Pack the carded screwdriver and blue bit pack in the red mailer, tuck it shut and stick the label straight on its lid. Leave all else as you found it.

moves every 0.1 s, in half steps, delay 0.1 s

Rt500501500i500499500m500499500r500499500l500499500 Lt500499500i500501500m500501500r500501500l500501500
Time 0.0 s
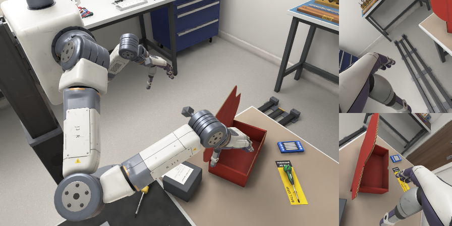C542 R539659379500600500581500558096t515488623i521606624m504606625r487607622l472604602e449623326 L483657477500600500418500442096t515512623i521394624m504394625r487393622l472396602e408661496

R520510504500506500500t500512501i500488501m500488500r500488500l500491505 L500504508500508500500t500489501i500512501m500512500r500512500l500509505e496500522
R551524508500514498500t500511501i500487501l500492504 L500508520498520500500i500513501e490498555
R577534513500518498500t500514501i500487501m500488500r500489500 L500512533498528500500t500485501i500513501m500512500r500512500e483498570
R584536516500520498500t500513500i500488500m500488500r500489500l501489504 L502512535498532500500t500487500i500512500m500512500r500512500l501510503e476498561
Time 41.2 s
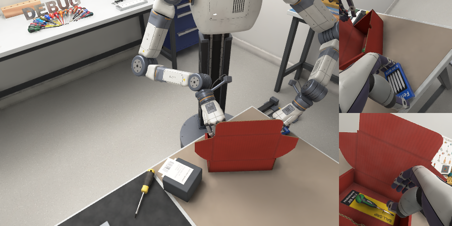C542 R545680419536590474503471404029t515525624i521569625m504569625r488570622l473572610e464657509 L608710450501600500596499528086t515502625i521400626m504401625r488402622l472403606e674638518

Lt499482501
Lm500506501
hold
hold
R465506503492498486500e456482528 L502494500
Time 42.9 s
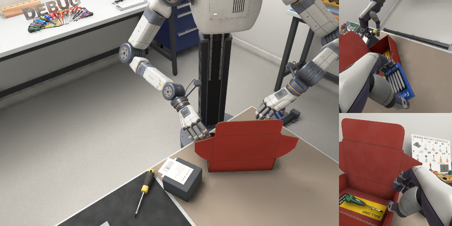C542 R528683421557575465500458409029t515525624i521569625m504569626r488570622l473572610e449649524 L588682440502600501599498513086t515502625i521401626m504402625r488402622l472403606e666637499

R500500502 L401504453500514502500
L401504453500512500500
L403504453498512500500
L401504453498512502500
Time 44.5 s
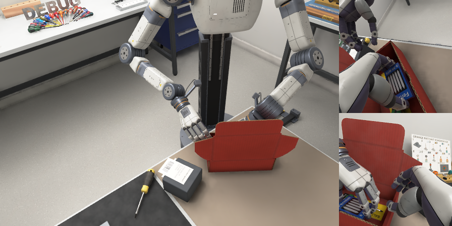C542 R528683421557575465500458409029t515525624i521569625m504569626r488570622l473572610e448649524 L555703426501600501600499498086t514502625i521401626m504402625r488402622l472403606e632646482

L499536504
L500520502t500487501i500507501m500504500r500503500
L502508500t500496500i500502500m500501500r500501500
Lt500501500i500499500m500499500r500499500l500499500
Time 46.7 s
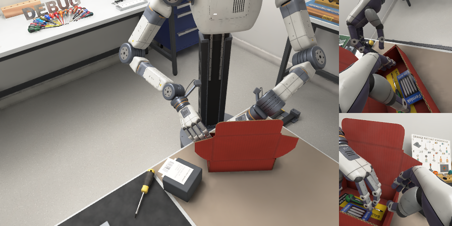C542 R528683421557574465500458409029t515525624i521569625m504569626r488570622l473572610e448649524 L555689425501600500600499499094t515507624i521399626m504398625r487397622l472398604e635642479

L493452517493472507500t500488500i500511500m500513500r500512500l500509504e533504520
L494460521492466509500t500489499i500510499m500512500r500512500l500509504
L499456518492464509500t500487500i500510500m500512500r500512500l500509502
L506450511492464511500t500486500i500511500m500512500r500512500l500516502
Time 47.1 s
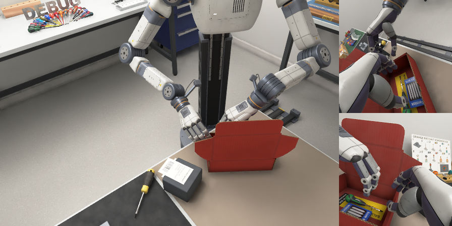C542 R528683421557574465500458409029t515525624i521569625m504569626r488570622l473572610e448649524 L554680428496600494598505520063t515491624i521413625m504414625r488413622l472409609e642644484

L511448506492464511500t500487500i500512500m500512500r500512500
L518444499492462509500t500490500i500512500m500512500r500512500l500511500
L521442496490464508500t500501500i500501500m499500500r500506500l500504500
L524438490490464508500t500495499i500503499m500501499r500505500l500505500
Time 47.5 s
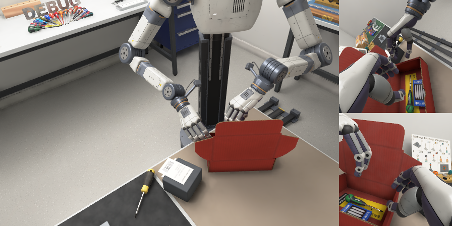C542 R528683421557574465500458409029t515525624i521569625m504569626r488570622l473572610e448649524 L557668428492599486589513544037t515479624i521426626m504427625r488427622l472425610e646646490

L527438487492464509500t500498500i500504500m500503500r500503500
L528438481492464509500i500505500m500504500
L528440479492464509500t500499501i500504501m500504501
L529440475490464508500t500494499i500502499m500501500
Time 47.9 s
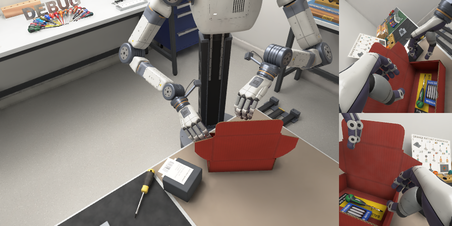C542 R528683421557574465500458409029t515525624i521569625m504569626r488570622l473572610e448649524 L562655424490597478573522564033t515477624i521430626m504429625r488430622l472428610e647647492

L528442471490464508500t499500500i500501500
L526446468490464508500t499500500m500501500
L525450466493464507500t500502500
L521454465492464509500
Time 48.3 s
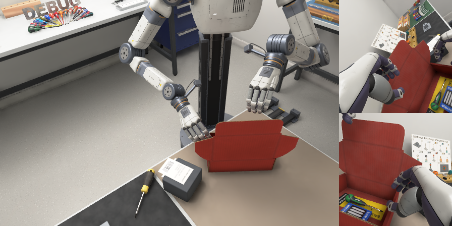C542 R528683421557575465500458409029t515525624i521569625m504569626r488570622l473572610e449649524 L568644417491595470553530579030t515475624i521431625m504431625r488430622l472428610e644648491

L515458462490464508500
L509466461490464508500
L506472458491462506500
L498482457490462508500
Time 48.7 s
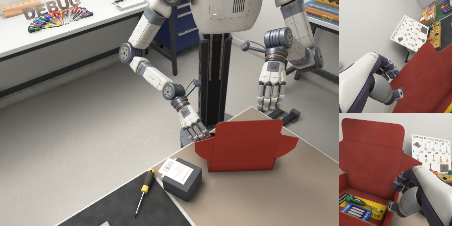C542 R528683421557575465500458409029t515525624i521569625m504569626r488570622l473572610e449649524 L571637409494592462529538588030t515476624i521431626m504431625r488430622l472428610e636649488

L490490457490464508500e457500478
L481502460492464509500e467490471
L479506461493466507500e469486470
L484506475493478505500e477490481
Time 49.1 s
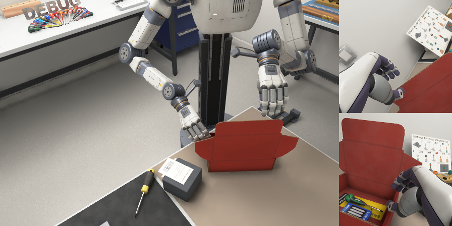C542 R528683421557575465500458409029t515525624i521569625m504569626r488570622l473572610e448649524 L568636400499590456504544590030t515476624i521431626m504431625r488430622l472428610e628648483

L494502489
hold
hold
hold
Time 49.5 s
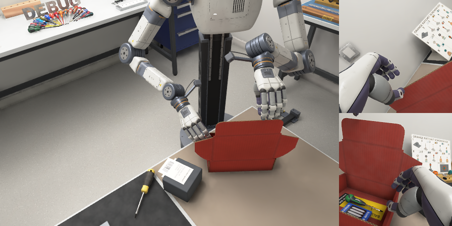C542 R528683421557575465500458409029t515525624i521569625m504569626r488570622l473572610e448649524 L567636399500589454500546589030t515476624i521431626m504431625r488430622l472428610e627647482

R500520500 L498528500t500498500i500502500m500501500r500502500l501502500e520496500
R500538500 L500552500t501491498i500506498m500503499r500504500l501504500e529498506
R500540500 L502554500t500497500i500502500m500501500e522504512
R500528500 L502538500t501486497i500508498m500504499e508506514
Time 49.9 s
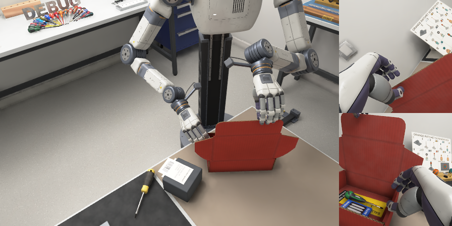C542 R528689421557574465500458409029t515525624i521569625m504569626r488570622l473572610e451651525 L567644399500589454500546589022t516470623i521435624m504433625r488434622l473431610e631648483

L498518502t499502502i500500501m500502501
R500510500500500500500t498497501 Lt501492498i500504499m500503499
Rt497495501 L500502498t500505501i500497501m500499500
Rt496494501 Lt500499501i500503501m500505500r500505500l500505500
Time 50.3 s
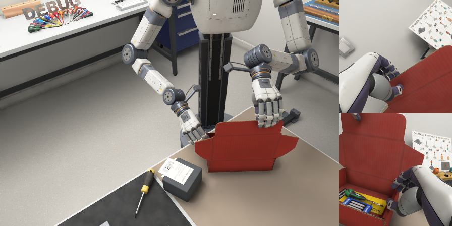C542 R528689421558574465500458409026t518528624i521569625m504569626r488570622l473572610e451651525 L567646399500589454500546589014t516465623i521437624m504435624r488434622l473432610e632648484

Rt495493501 Li500502501m500503501
Li500504500m500504500r500505500l500506500
Rt495492501 Lt500496500i500506500m500505500r500505500l500506500
Rt494491501 Lt500495500m500505500r500505500l500506500
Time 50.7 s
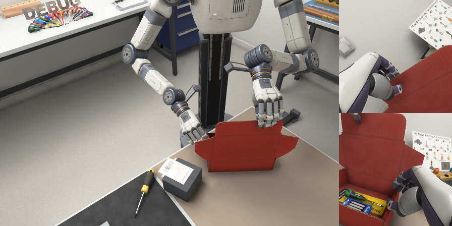C542 R528689421558574465500458409026t517528624i521569625m504569626r488570622l473572610e451651525 L567646399500589454500546589011t515466624i521441626m504440625r488440622l473439610e632648485

R500510500 Li500506500m500505500r500505500l500506499
Rt493490502 Lt499500500i500506500m500505500r500505500l500502499
Li500506500m500505500r500505500
Rt493489502 Lm500505500r500504500
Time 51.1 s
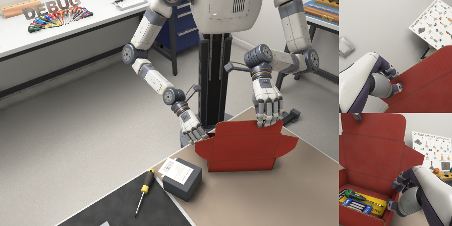C542 R528689421558574465500457410027t517527624i521569625m504569626r488570622l473572610e451651525 L567646399500589454500546589004t515465625i521446626m504446625r487446622l472442609e632648484

Lt502482494i499509496m500502498r500505500
Rt492488501 Lt504466485i499517492m500505496
Rt492487501 Lt506455475i498522488m501507495l500501500
Rt492487500 L500502500498500500500r501507497
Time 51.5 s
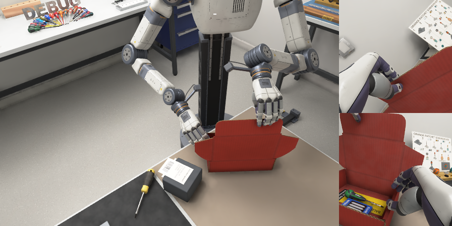C542 R528689421558574465500457410027t516527625i521569625m504569626r488570622l473572610e451651525 L567646399500589455500545589000t515464624i521451625m504450623r487450623l473443609e632648484

Rt492486500 L500504520484498499500t506457475m501508496r502508496
L500508541469498500500t506459476r502510495l500501500
Rt491486501 L499512547463500501500t506459477i498521489m500510495
L499518538463500501500
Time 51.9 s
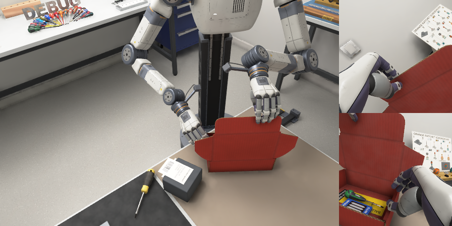C542 R528689421558574465500457410028t516527624i521569625m504569626r488570622l473572610e451651525 L567647405500581441500559581000t515462624i521450625m505449624r487449623l472443609e635652493

Rt492485501 L499524524461500501500e522522555
L500528512461498501500t506460477l501502499e517518548
Rt492484501 L500534502463498501500
L501540494465498502500
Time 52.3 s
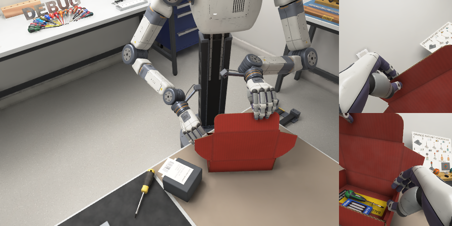C542 R528689421558574465500457410028t515526624i521569625m504569626r488570622l473572610e451651525 L567648409500562421500579562000t515461624i520449625m506448624r487448623l473443609e638656502

L501544486467500500500
Rt492483500 L500546480471500501500t506461478m499511494r503511494l500501500
L500542478475500501500
Rt492482500 L500538480479500502500
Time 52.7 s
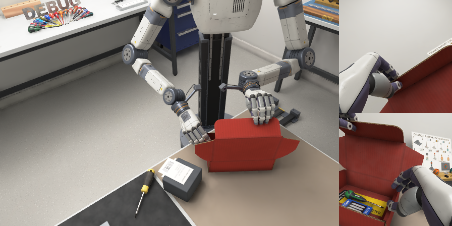C542 R528689421558573465500457410028t515526624i521569625m504569626r488570622l473572610e452651525 L567654406500543410501590543000t515461624i520450625m502449623r488450622l473444608e638657505

L500534480484500501500m503508496r501508496
L501528484489498502500
L501510496506498503500
Rt493482501 L500490508522500502500
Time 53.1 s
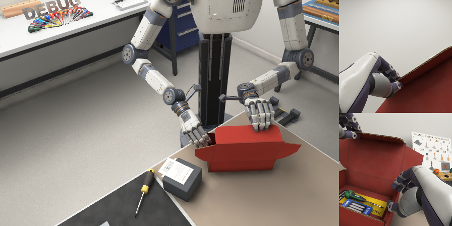C542 R528689421558573465499457410029t515525624i521569625m504569626r488570622l473572610e451651525 L567657404500537407500593537000t515461624i520450625m504449623r487450622l473444609e636658504

L501476516532500502500
Rt492482501 L501472518534500502500
L499472514535500500500
L500476510533500500500t504468485i499515493m500507497r501506497
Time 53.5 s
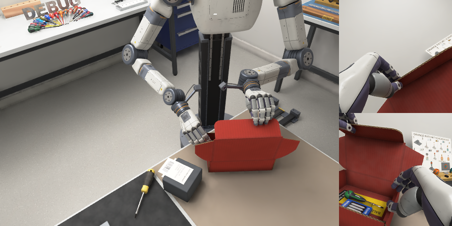C542 R528689421558573465499457410029t515525624i521569625m504569626r488570622l473572610e451651525 L567653408500554416500584554000t515461624i520450625m505450623r487450622l473444609e637658506

L499484506522500502500t501489496i500505498m500502499r500502499
Lt500501500i500499500m500499500r500499500l500499500
Lt500503500i500497500m500497500r500497500l500496500
Lt500504500i500495500m500495500r500495500l500494500
